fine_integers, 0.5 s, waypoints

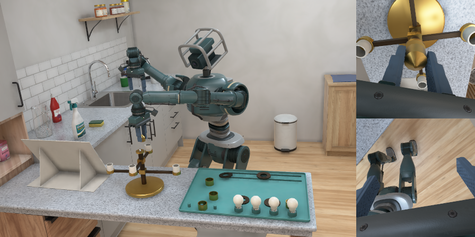R 331 -262 437, 0 0 -100, 0 -100 0, 110. L 564 43 283, -1 0 -100, 97 23 -1, 29. Base. Camera 1548 1396 920, -64 -70 -32, -72 69 -9
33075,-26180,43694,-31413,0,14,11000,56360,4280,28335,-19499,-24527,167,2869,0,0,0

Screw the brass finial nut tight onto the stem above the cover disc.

33022,-26147,43713,-31414,1,2,11000,56290,4300,28407,-19509,-24534,163,1898,1853,-3505,1
